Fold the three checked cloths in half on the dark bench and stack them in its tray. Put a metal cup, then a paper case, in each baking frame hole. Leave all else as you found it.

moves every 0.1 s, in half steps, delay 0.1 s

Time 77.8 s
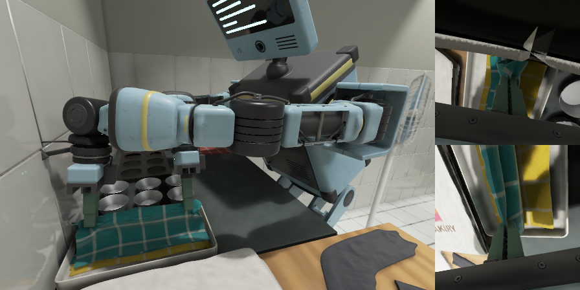C518 R487573352510593464474538589003e462527445 L439573338495598480473518595002e519519340

R493530523498500499500e486508525 L494528521494500498500
R494526519e489512524 L494528519494500498500
R495526517e492516519 L495528517494500498500
R495522515 L495522515494500498500
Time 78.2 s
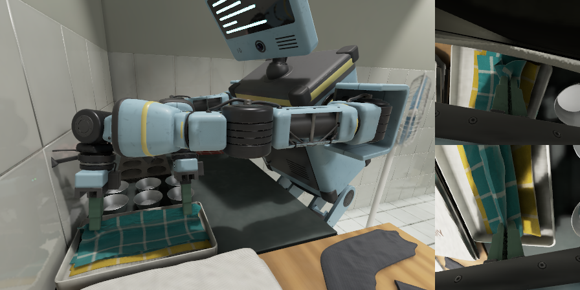C518 R485579357510592463474539589003e459530452 L437579342496597475473523594002e516523347

R498522514 L496522513496500499500
R497516510498500499500 L497516510
R498514506 L498514508498500499500
R499510504
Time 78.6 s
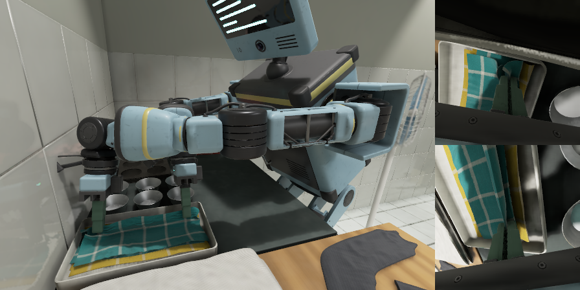C518 R485583359511592462475539588003e459533454 L437583345497596473473525593002e514525350

hold
R500500500
hold
R501500498500500500508 L500500500500500500510
L501500498500500500509
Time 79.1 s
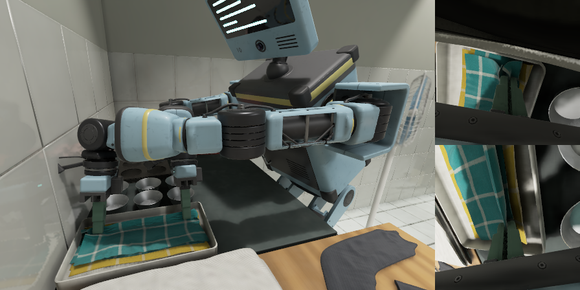C518 R485584360511592462475539588004e459533454 L437584345497596473473526593003e514525351

R501498498500500500511 L501500498500500500512
hold
R500498500 L500498500
R499498502
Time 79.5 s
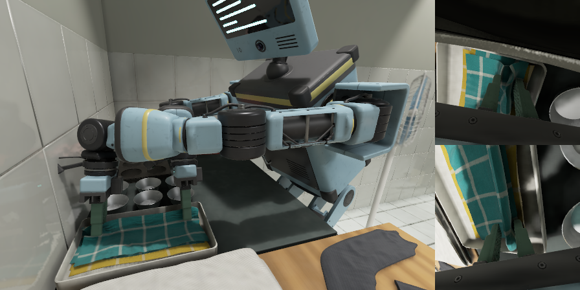C518 R485584359511592462475539588022e459533454 L437584345497596473473526593022e514525350

R499496502 L499496502
R499496502 L499498504
R499498504 L498498506
R498498508 L498496508
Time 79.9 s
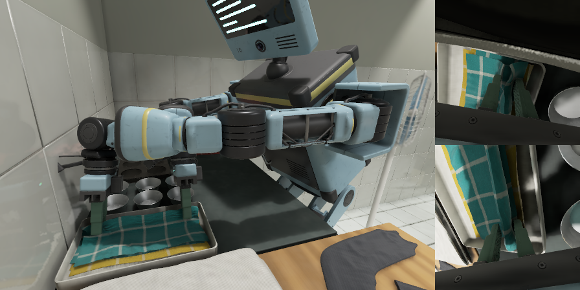C518 R485583360511592462475539588022e458533455 L436583345497596473473526593022e514525351

R497494510 L497494510
R497492512 L497492512
R496492513 L496492513
R495490515 L496488513
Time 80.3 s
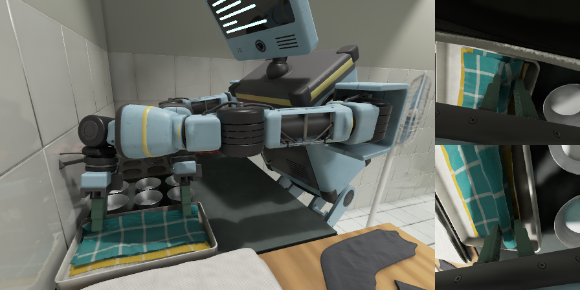C518 R484582362511592462475539588022e457532457 L436582347497596473474526593022e513524353

R495486515 L495486515
R495482515 L495482517
R495480515 L495480517
R496480513 L499480512
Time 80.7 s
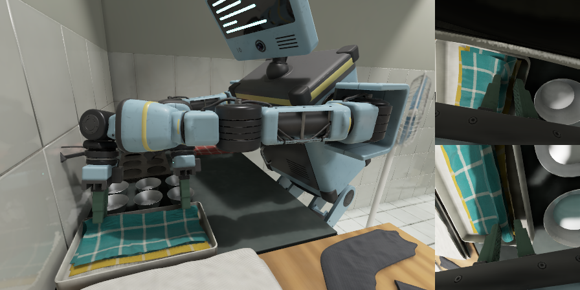C518 R483578365511592462475539588022e456530460 L435578351497596473474526593022e513522356

R499480510 L502482509
R500480508500498500500 L503480505500498500500
R500480508502494501500 L503480505500494500500
R499480510505486504500 L505480506501486502500
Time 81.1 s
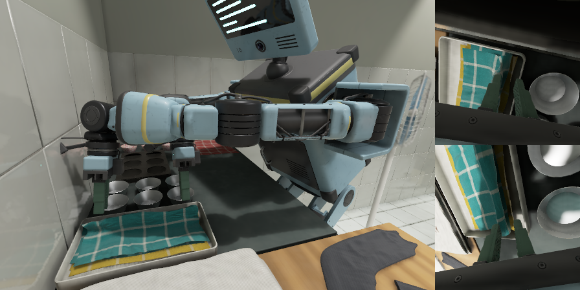C518 R483574368511592462474539588022e455528462 L435574352497596473472526593022e513520356

R499480510507480506500e499474496 L507480504505478504500
R499480510506474508500 L511478499508474502500
R499480512506472508505 L513478498508472502505
R497478512506472508500 L514478496505470504500
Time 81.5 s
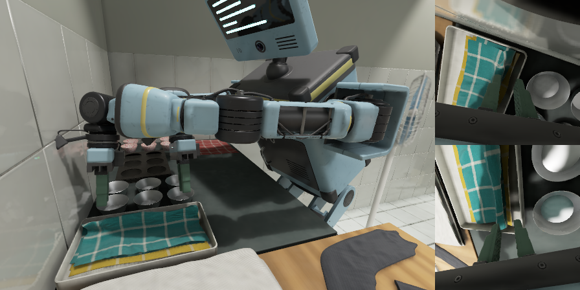C518 R483570370512594468458534584022e455524461 L437569353500597476457521588022e513518354

R497478512508470509509 L517480492505470504504
R495478509508468509500 L520480489507470504500
R493480508508468509504 L523480486509468505504
R493482510508470509500 L526480483508468502500
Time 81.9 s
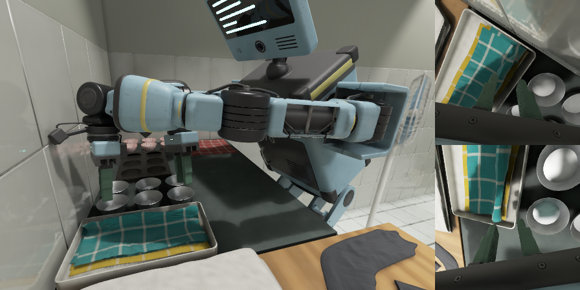C518 R482565372513596476437527573035e456520459 L441565351501598481437516576035e516515347

R491482510508470509504 L529482479508468502504
R491484508508468509500 L530484477507468504500
R490486507510468509504 L531486472507468504504
R490488507510470509500e507476490 L534486470508468502500
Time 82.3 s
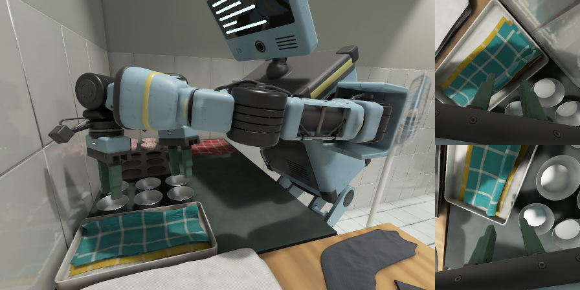C518 R480562374511598483422519560039e456518457 L446562347503599486422511562039e519514339

R488490507508470509504e507478492 L536488469508468502503
R488490505506470508500e506488487 L537492467507470504500
R488494505506472508503e505492491 L536496463507472504504
R489492503506474508500 L536494463508474502500
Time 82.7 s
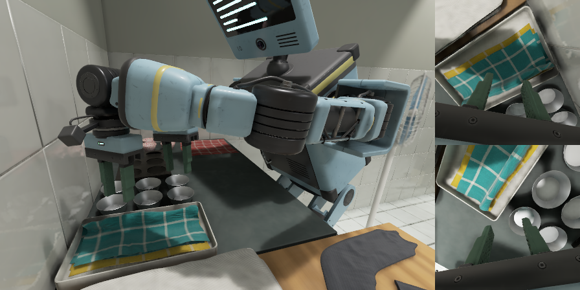C518 R477559376508599492408510539050e458514455 L455559340502600493408505540050e529515325

R487490502506476508503 L535490465505474504500
R489498503507478506500 L535498465506476502500
R489496503507478506500 L534496464506478502505
R489498501505480506500 L533498466506480502500
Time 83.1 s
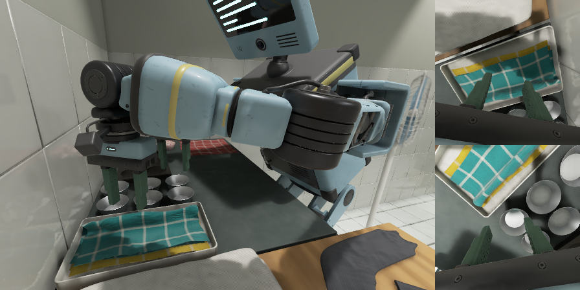C518 R475558376503600497402504522053e459511453 L462557332501600498402501522055e537515316

R489498501505484506500 L527498471504482501500
R494498500503490505500 L516498482502490501500
R498498499501496502503
R500500500500500500500 L500500500
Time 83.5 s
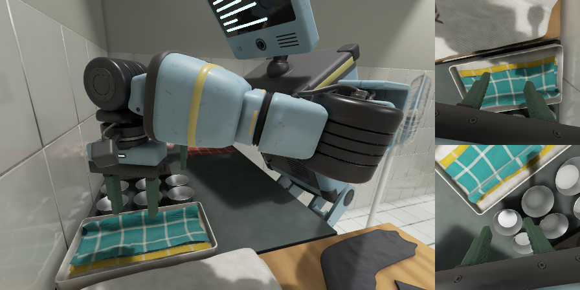C518 R473557376500600500401500511053e460511451 L467557326500600500401500512055e541515312

hold
hold
hold
R504498509 L500508506496496501504
R507498519 L499518510494492500509
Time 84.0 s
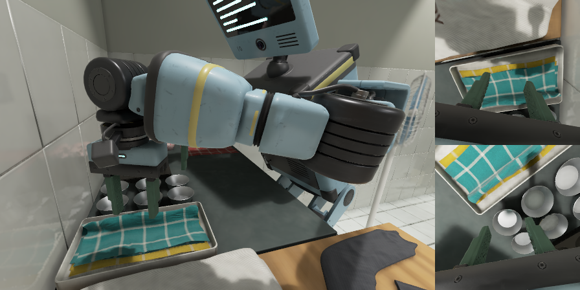C518 R473557377500600500401500512056e459511452 L467557327500600500401500512057e541516312

R511498528 L498526514490492499500
R511498534 L499530518488490499507
R513496541 L498532520488488499500
R516494546 L498532522488488499507
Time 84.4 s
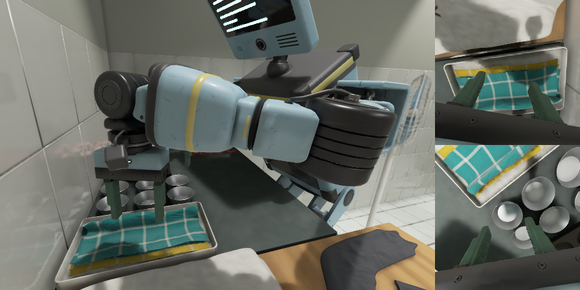C518 R475557383500600500401500512056e457511458 L467563330501600492400501504071e539517314

R518494551 L496534522486488498500
R520494554 L495534524484486499508
R520496554 L495534524484486499500
R520496554 L495532524484486499508
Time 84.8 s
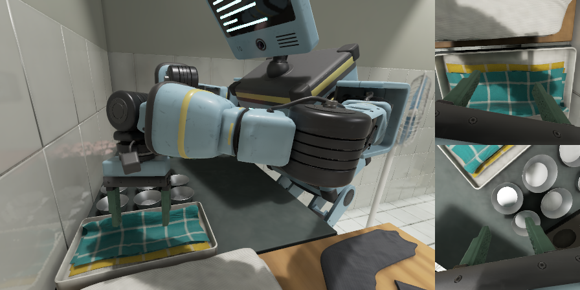C518 R479555394499600500401500512056e454511467 L466571335503598481400502494086e535520318

R520496552e493490540 L495528524484486497500
R518494547e494490536 L495526524484486497506
R515496542 L494522521485486500500
R514498537 L496522522486488498506
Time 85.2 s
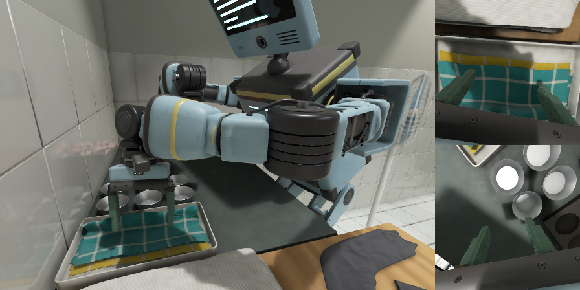C518 R483554404499600500401499512056e453509474 L465576339506596471401502485100e531521322

R511492528 L492510519487488500500
R508498521 L497514518488490499504
R505500512 L496510513490492499500
L497508512492494500500e486492519
